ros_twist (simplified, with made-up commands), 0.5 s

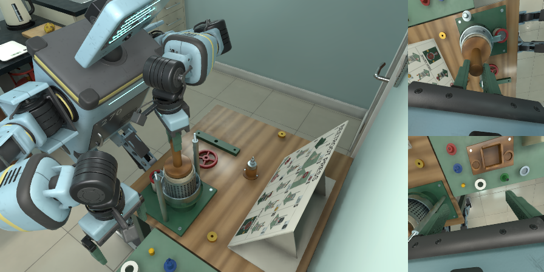R 502 -346 993, 0 0 -100, 0 -100 0, 110. L 452 -97 1048, 1 0 -100, -90 43 -1, 25. Base. Camera 830 -473 1578, -43 58 -69, 82 58 -3

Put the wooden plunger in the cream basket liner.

right_twist: {linear: {x: 0.000, y: 0.000, z: 0.000}, angular: {x: 0.00, y: 0.00, z: 0.00}}
right_gripper: {position: 0.110}
left_twist: {linear: {x: 0.000, y: -0.001, z: -0.122}, angular: {x: 0.00, y: 0.00, z: 0.00}}
left_gripper: {position: 0.000}
cmd_vel: {linear: {x: 0.000, y: 0.000}, angular: {z: 0.000}}
